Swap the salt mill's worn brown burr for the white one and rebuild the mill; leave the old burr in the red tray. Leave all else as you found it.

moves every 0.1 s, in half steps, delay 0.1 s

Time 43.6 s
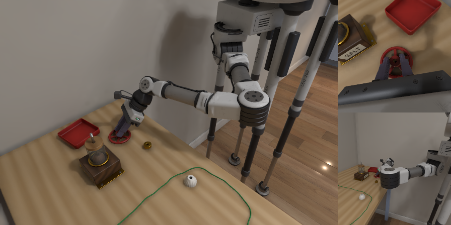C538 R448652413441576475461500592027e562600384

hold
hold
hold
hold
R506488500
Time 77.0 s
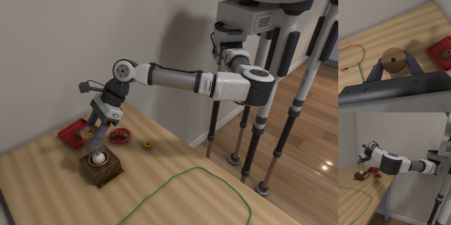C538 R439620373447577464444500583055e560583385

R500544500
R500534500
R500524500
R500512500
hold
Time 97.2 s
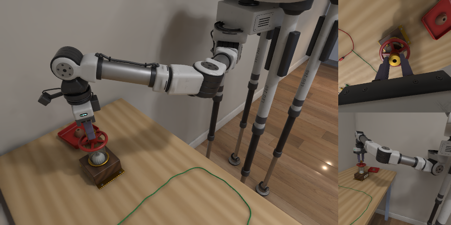C538 R441616375500600501460499592027e526580393

hold
R501500499500500500510
hold
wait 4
R499500501500498500500
R500498500499484501500
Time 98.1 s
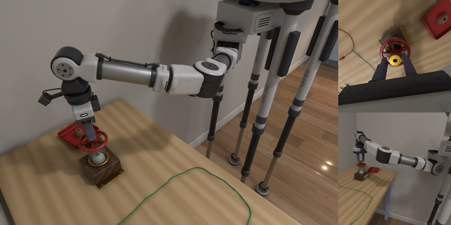C538 R441616374500600501460499592037e526580393

R501498499497468500500
R500500497500438500500
R499500499500408500500e499496501
R500500500500392500500
R501500501500388500500e500494500
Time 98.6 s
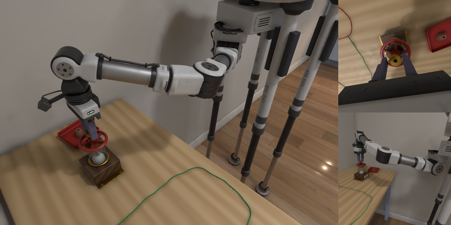C538 R441616374500600500426500567037e526580393

R500500500500386500500
R500500500500386500500
R499500501500386500500e501496501
R500500500500386500500
R500500500499386501500
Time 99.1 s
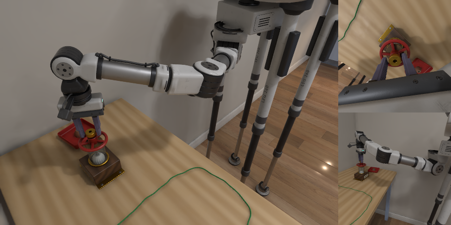C538 R441616374500600500404500473037e526579393

R500502500500386500500e503498500
R500500500500388500500
R500498500500388500500
R500500500500386500500e501498501
R500502500500386500500
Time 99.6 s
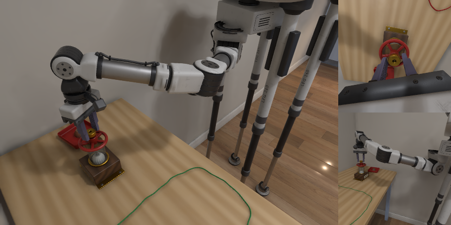C538 R441615374500600500471500404037e526579393

R500500500500386500500e504492501
R500500500500386500500
R500498500500386500500
R500500500500388500500e500500500
R500500500500388500500
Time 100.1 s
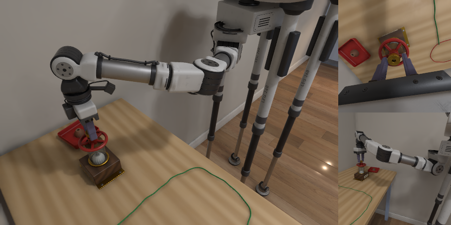C538 R441615374500600500566500425037e527578393

R500500500499386501500e503492500
R500502500499386501500
R501500499500386500500
R500500500501386501500e500494500
R500500500500386500500
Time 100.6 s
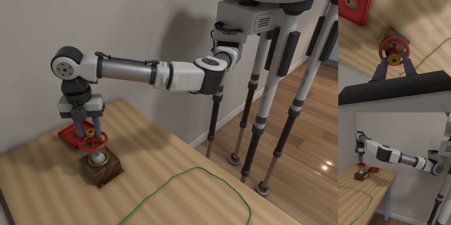C538 R441616374500600500599500516037e527578393

R500498500500386500500
R500500500500390500500e504494501
R500502500499424501500
R500500500499466501500
hold
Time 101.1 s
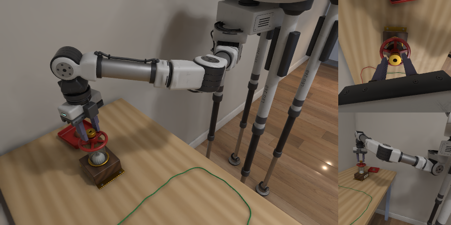C538 R441616374500600500547500588037e527576393

R500500500500500500481
hold
hold
hold
hold
hold
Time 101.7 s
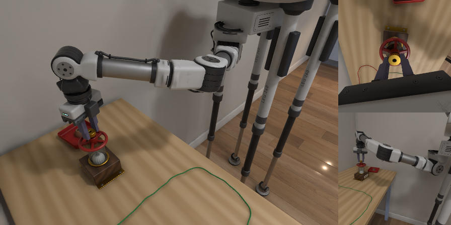C538 R441616374500600500544500590028e527576393

R499500499500502500500
R499500499500536500500
R499500499500582500500
R499500499500610500500e499506499
R499500499500618500500
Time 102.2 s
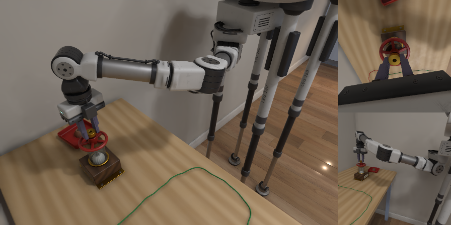C538 R441616374500600500574500568027e527577393

R500500500501618499500e499500501
R500500500501616499500
R500500500500616500500
R501500499499618499500e500500500
R501498499500618497500
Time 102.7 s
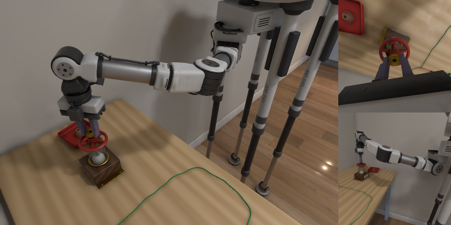C538 R441616374499600500596501471027e527578393

R503498500500616497500
R503498500499616499500e500500500
R503498500499618499500
R504498499499618499500
R503498497499616499500e500500500
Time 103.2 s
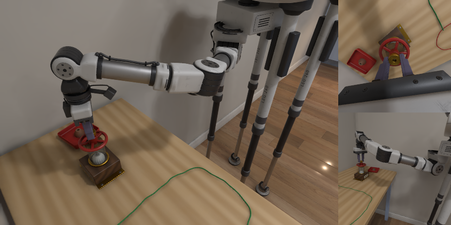C538 R440616374499600500523501403027e527578393

R503498497499616499500
R503498497499618499500e501494501
R503498497499618499500
R503498497499616499500
R504498496499616499500e500500500
